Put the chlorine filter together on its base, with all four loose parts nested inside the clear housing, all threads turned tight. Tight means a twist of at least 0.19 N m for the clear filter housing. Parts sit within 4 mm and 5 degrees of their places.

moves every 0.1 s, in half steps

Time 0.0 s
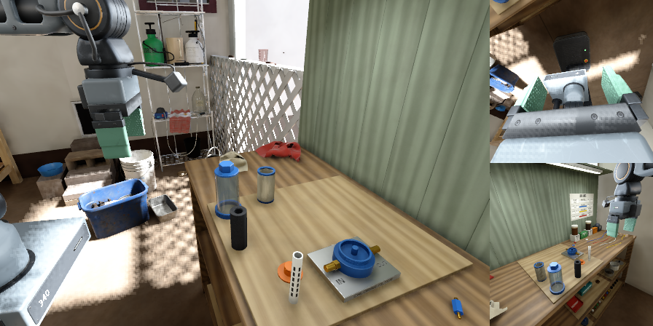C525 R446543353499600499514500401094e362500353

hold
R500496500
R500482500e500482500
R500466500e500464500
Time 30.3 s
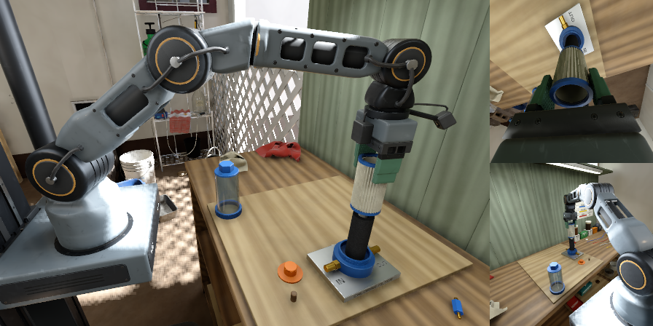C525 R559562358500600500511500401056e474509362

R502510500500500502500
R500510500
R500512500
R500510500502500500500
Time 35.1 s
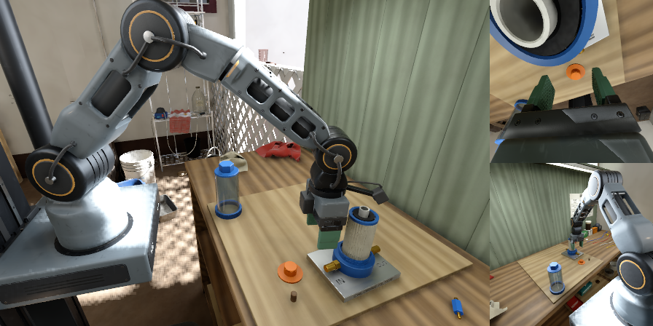C525 R535599356500600500506500400064e467501361

R429568496
R439564497500504502500
R457554496
R473542498500502500500
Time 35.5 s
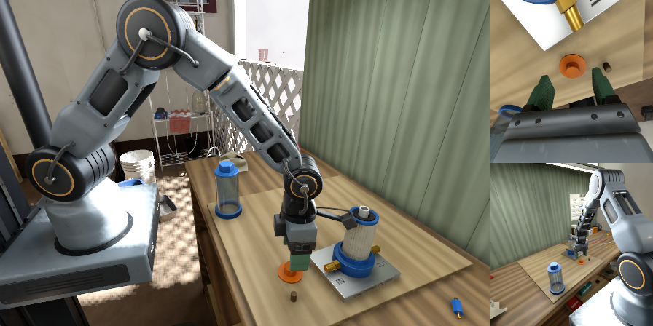C525 R524611355500600500504500400064e466500360

R488526500
R496514499
R500506500
R500504500
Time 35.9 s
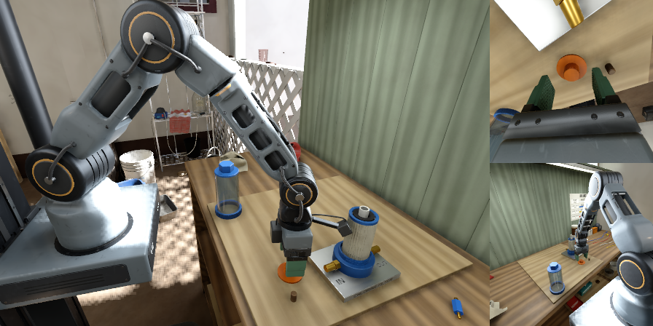C525 R522615355500600500503500400064e467501360

hold
hold
hold
R500514500
R500528500498500500460
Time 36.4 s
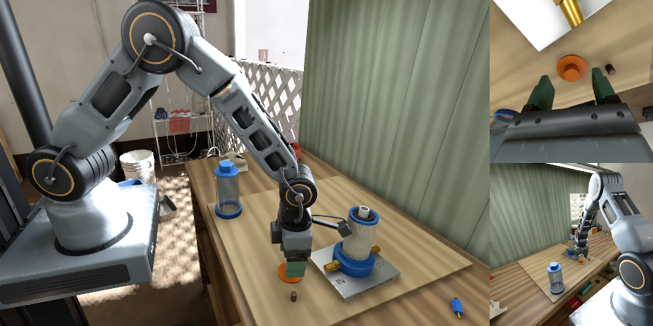C525 R522616355500600500503500400064e468502360

R500536500498500500460
R500532500500500500460
R498518500500500500460
R500506500500500500468
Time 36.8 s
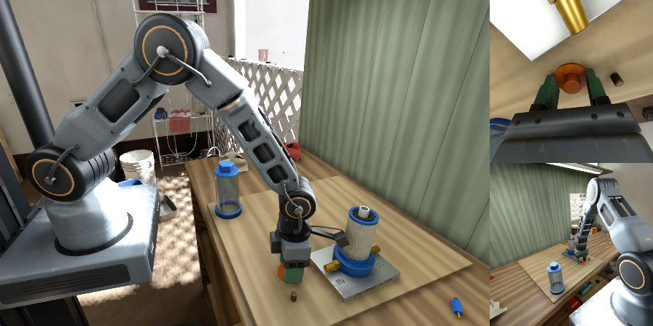C525 R522623355500600499503499400043e471505360

R500500500
hold
hold
hold
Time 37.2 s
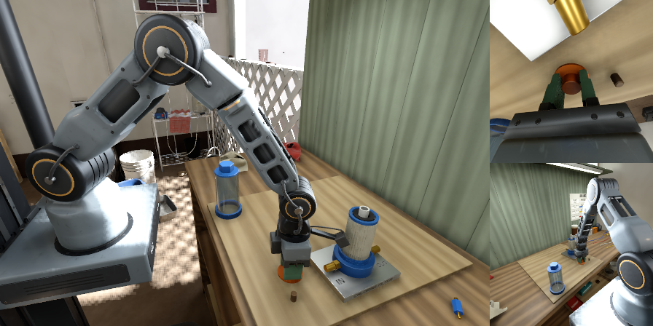C525 R522623355500600499503499400028e471505360

R500478500
R500450500500500500490
R502422500
R508406501
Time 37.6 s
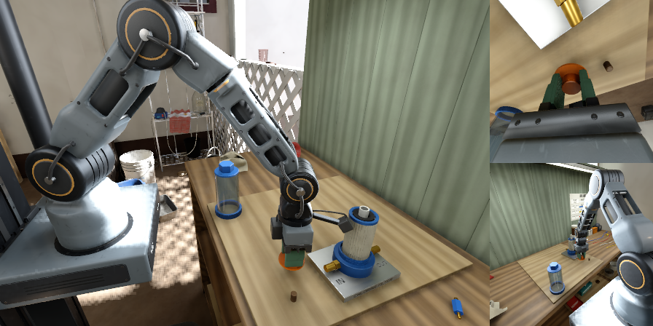C525 R523610355500600499503499400028e466500360

R518398501
R529398502
R541400502502500500500
R553406502
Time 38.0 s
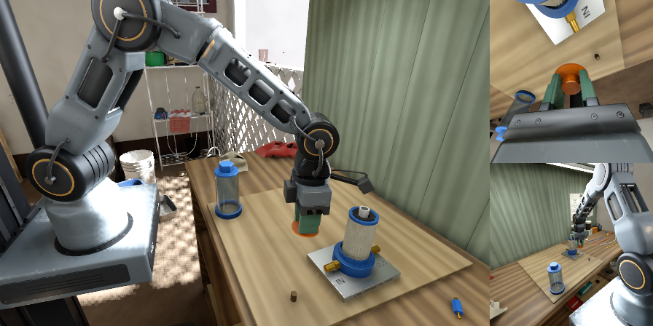C525 R530588356500600500503500400028e458494361

R565414503
R576424505
R586442506
R590458505
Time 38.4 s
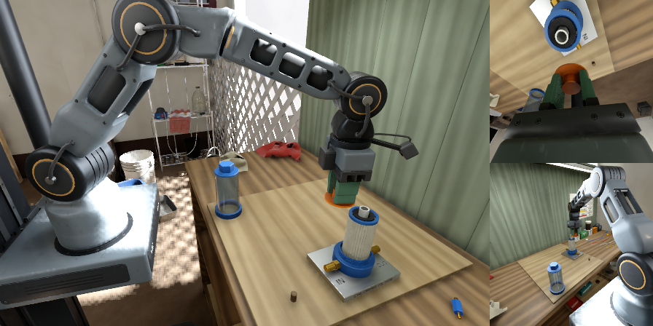C525 R547572357500600500503500400028e464498362

R581484504
R565506504
R541524502
R518532501
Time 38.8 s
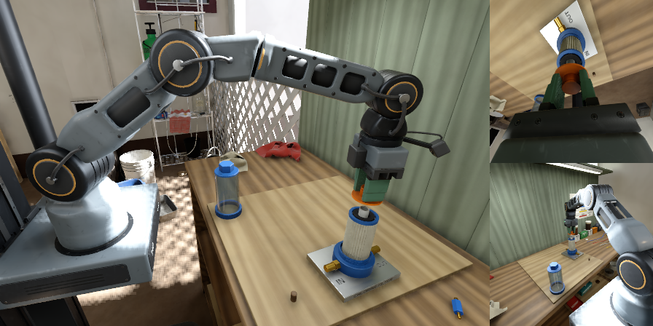C525 R559574357500600500503500400028e475510362

R506524501
R502514500
hold
hold
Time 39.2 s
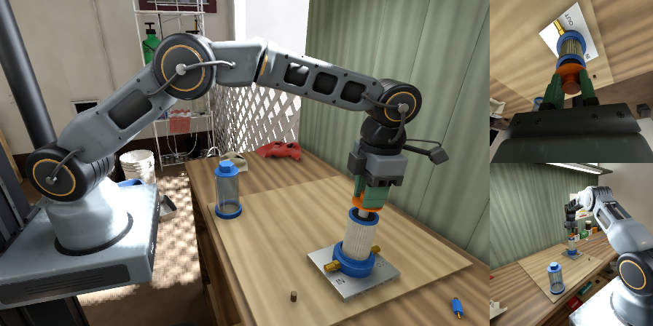C525 R559577357500600500503500400028e476511362

hold
R500502500
R498506500
R498510502
R498510502
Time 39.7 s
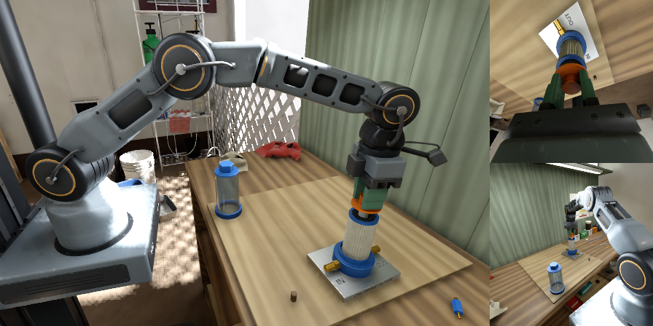C525 R559578358500600500503500400028e476511362

R498512500
R500510500500500502500
R500510500
R500512500
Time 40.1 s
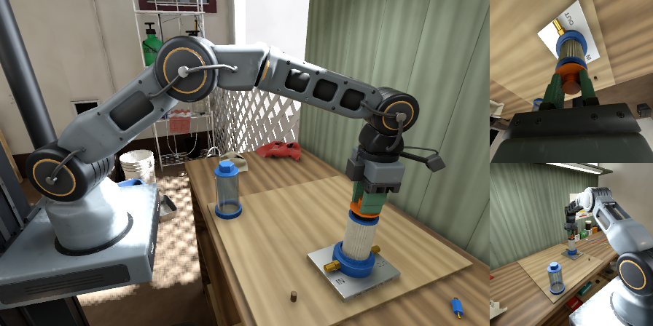C525 R559580358499600500503500400028e476512362

R498512500
R500510500
R500510500
R500510500
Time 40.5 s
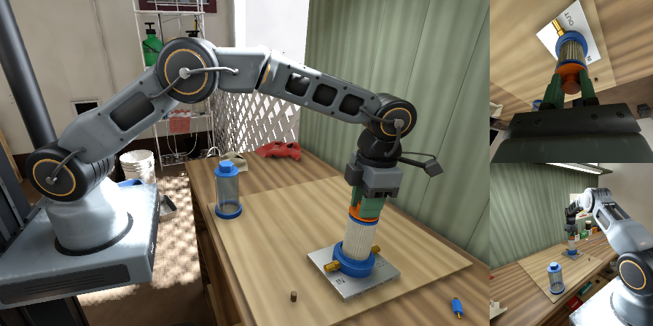C525 R559583358499600500503500400028e477513362

R500510500
R500510500
hold
R500508500500500500500
hold
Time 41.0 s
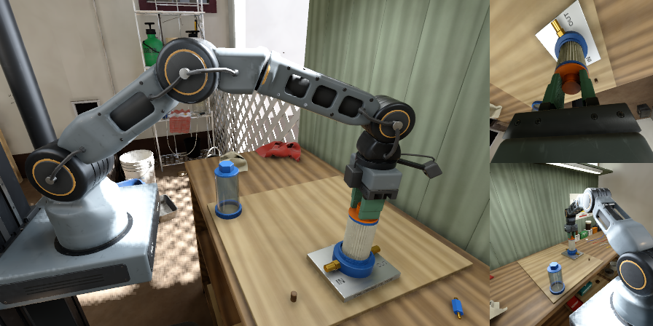C525 R559584358500600500503500400028e477513362

hold
R502500500
hold
R500500500
hold
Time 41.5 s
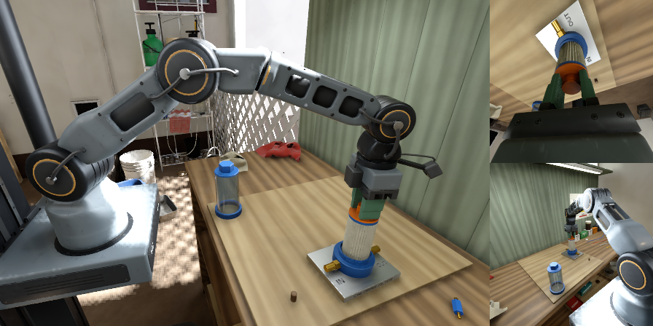C525 R559584358500600500503500400028e477513362

R500500500500500500515
hold
hold
hold
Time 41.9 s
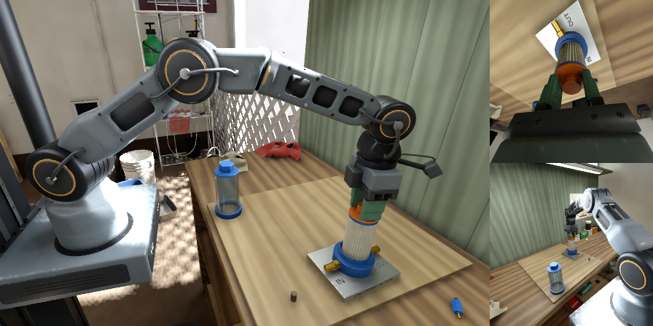C525 R559584358500600500503500400036e477513362

hold
hold
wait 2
R500484500500500500540
R496470503500500500540
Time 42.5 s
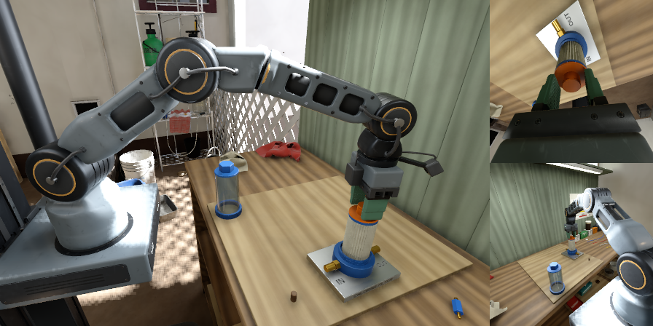C525 R559582358500600500503500400043e477513362

R489464508500496500540
R478468517500492500540
R459472534500486500540
R439476550500480500532
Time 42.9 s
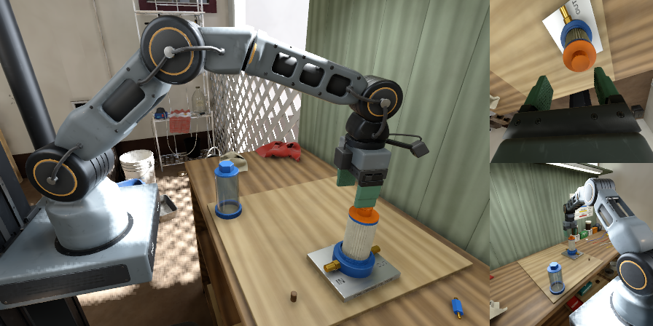C525 R554576362500600500509500400070e471506364

R426480558500474500500
R420486562500472502500
R419490565500470502500
R419492565500466500500
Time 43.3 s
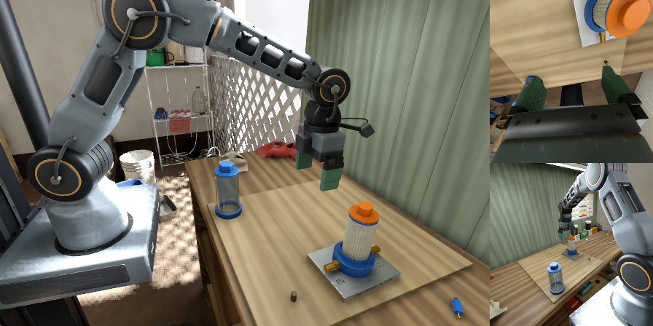C525 R537573375500600500530500405093e457493369

R419496565500464500500
R419498565500464502500
R419498565500464502500
R419500565500464500500
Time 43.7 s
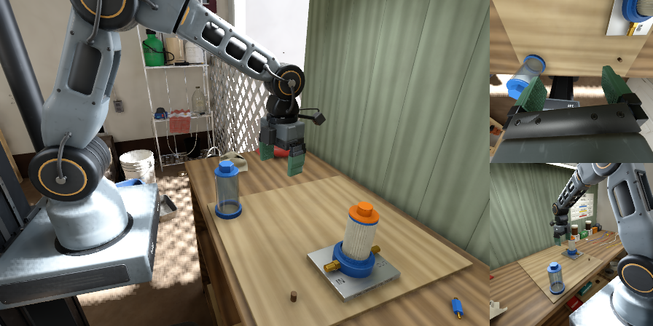C525 R518572389500600499554499416093e444486372

R419502565500466500500
R419504565502466502500
R419506565502468502500
R419510565500470502500
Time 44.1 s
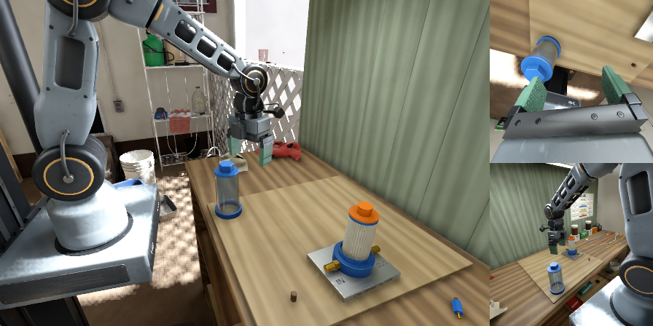C525 R498573404500600500576500435093e432482373

R424514562500476502500
R431518555500480502500
R448520542502486500500
R466522527
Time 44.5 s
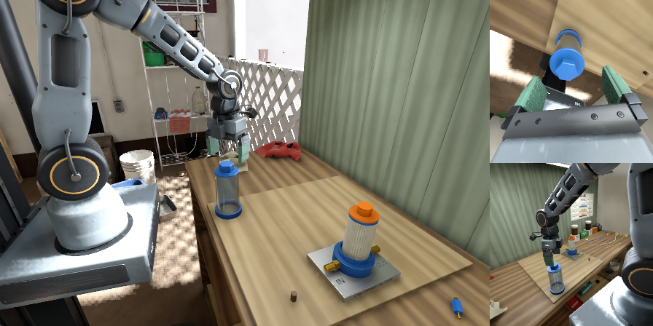C525 R485576414501600500584499445093e426480374

R484518515500498502500
R495512507
hold
R500502500
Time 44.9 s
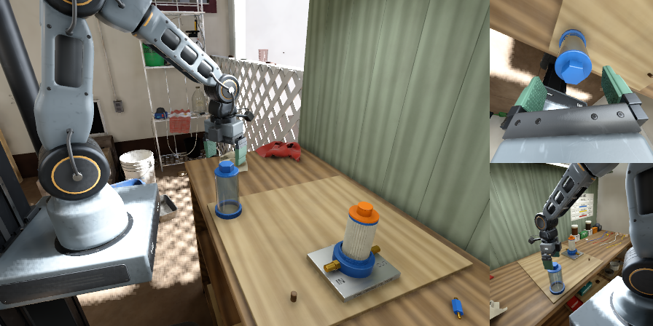C525 R483579416500600500584500446093e427481376

hold
hold
hold
R502520498
R501540496
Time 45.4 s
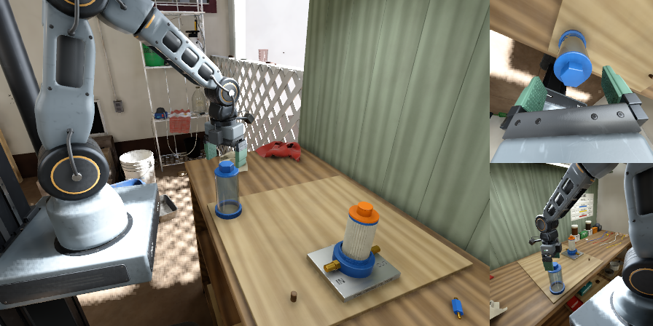C525 R483582415500600500584500446093e428481376

R501552496
R502552498500500498467
R502550498
R500544500
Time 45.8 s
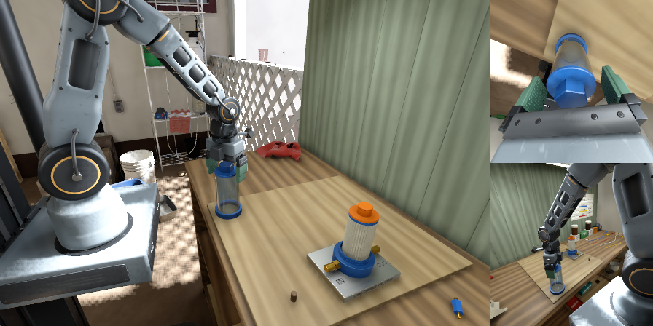C525 R484594415500600500584500446087e434483380

R500526500
hold
hold
hold
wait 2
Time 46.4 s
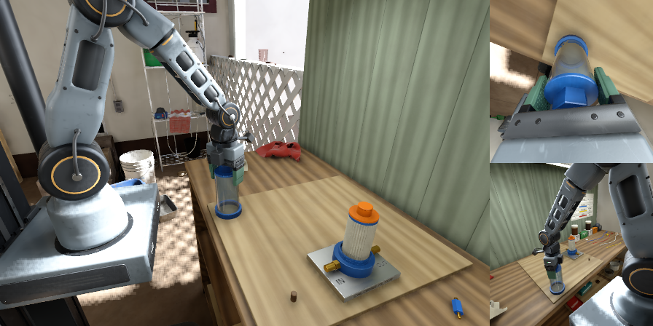C525 R484596415500600500584500446071e436484382

R506484497502498500500
R511468490502494500500
R527456478500488500500
R543448465498482500500
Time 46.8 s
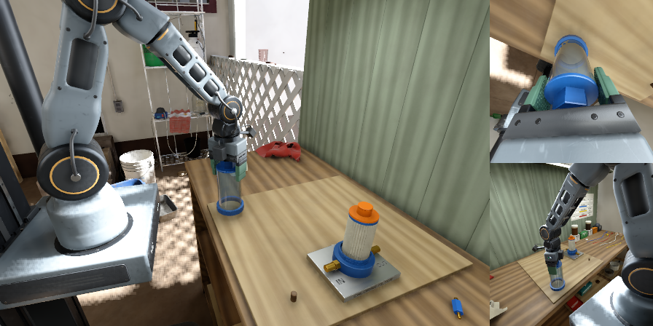C525 R486590413500600501587500450071e434483379

R558444455500474500500
R563442450500468500500
R565442448500466498500
R565444448498464498500
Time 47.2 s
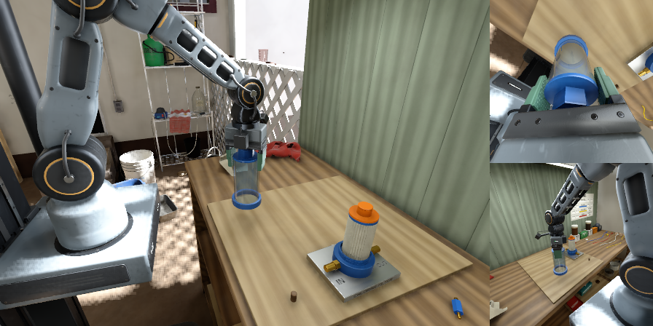C525 R500577402500600501596500471071e434482374

R561448450498464498500
R560452455500464498500
R558454455500464500500
R558454453498464500500
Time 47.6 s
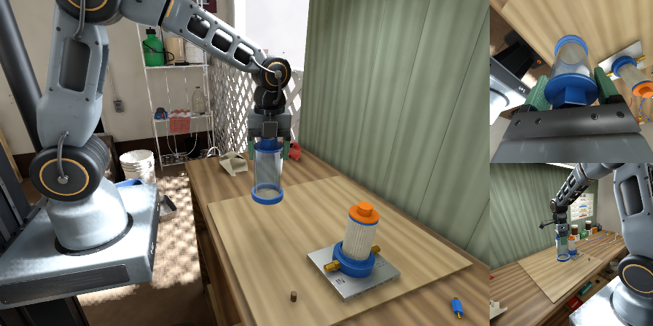C525 R513567392500600501600500498071e438483372

R558456453500464498500
R558456455500464498500
R558456455500464498500
R560458453500464498500
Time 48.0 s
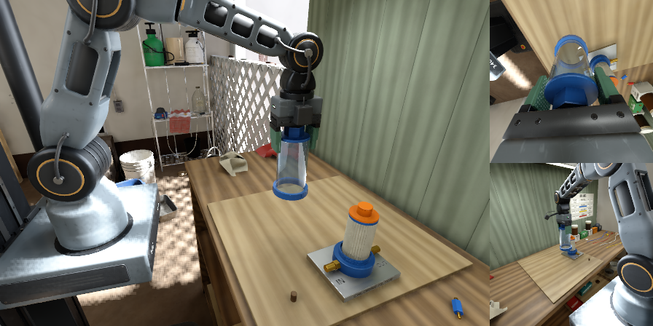C525 R526557382500600501597500526071e445486370

R563458450498464500500
R565458448498464500500
R571458445500466498500
R572462443500466498500
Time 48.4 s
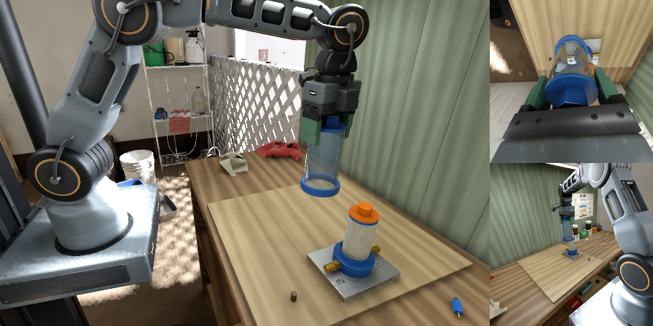C525 R541548371499600501586500551071e457492367

R572470443500468498500
R571480445500474498500
R556498455500482498500
R540516468500488498500
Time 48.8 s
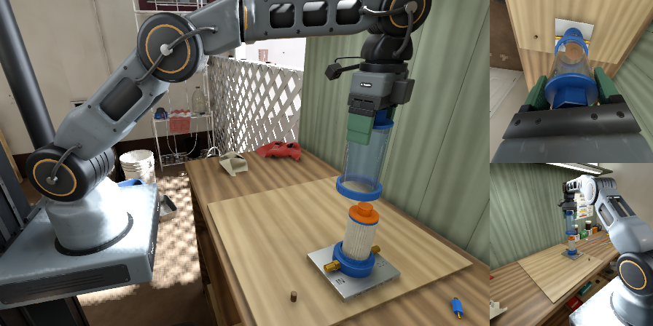C525 R555544359499600501574500567071e472506363

R524526484
R509526495500498500500
R502518500
R500508500
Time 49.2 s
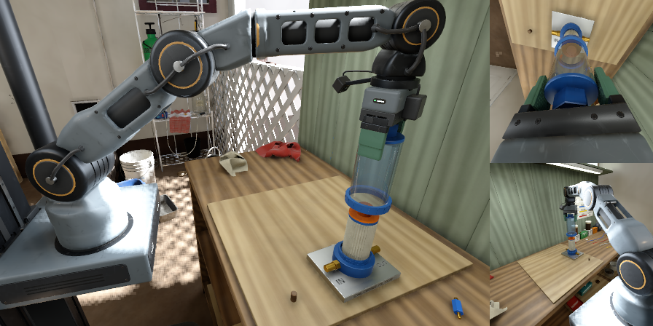C525 R559549357500600501572500569071e475510362

R500504500
hold
hold
hold
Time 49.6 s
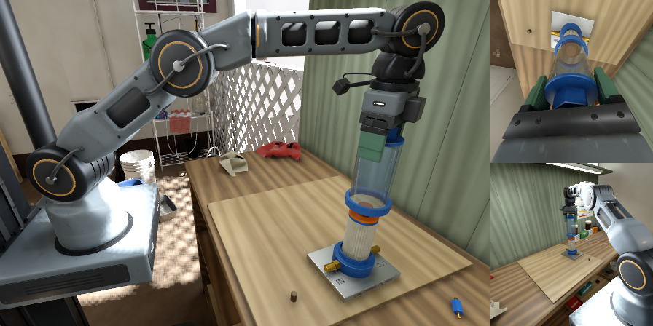C525 R559550357500600501572500569071e475510362

R498520502
R498544502
R500560502500500502500
R502568500
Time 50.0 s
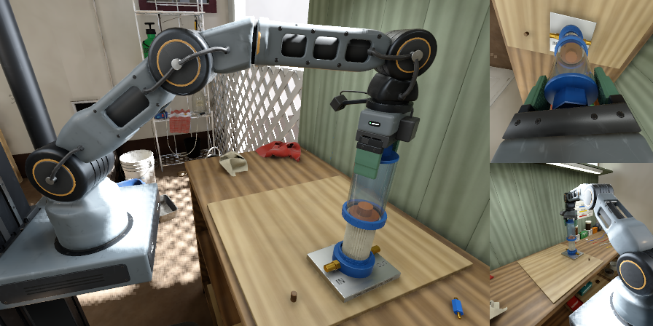C525 R559560358499600501572500569071e475510362

R500572500
R500570500
R500562500
R500554500
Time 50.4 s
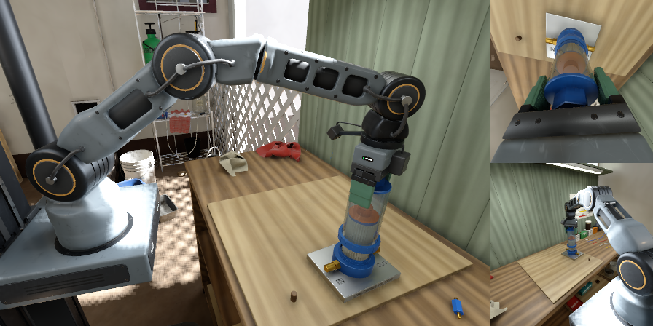C525 R559574358499600501572500569071e476511362

R500538500
R500524500
R500510500
R500504500
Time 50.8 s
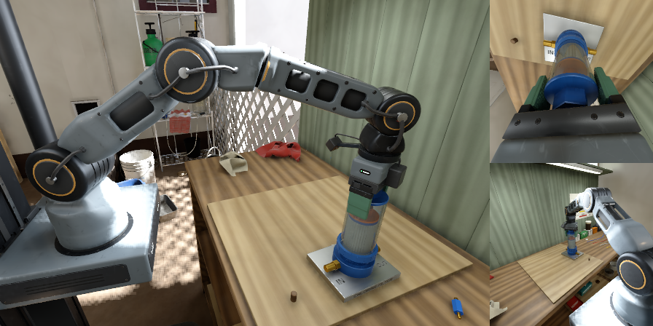C525 R559580358499600501572500569071e477512362

hold
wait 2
R498498500
R496500501
R498504500
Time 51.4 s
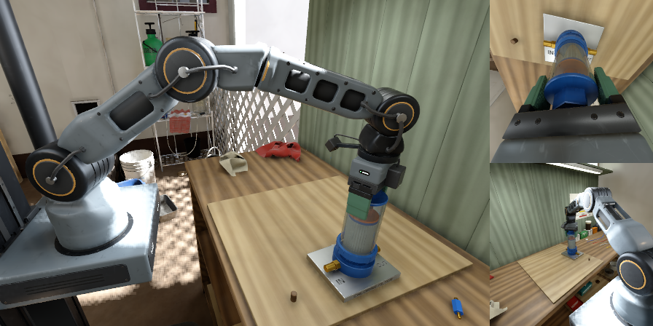C525 R559581358499600501572500569071e476512362

R500506500500508500500
R500504500500546500500
R498500498498586500500
R500498498500604500500
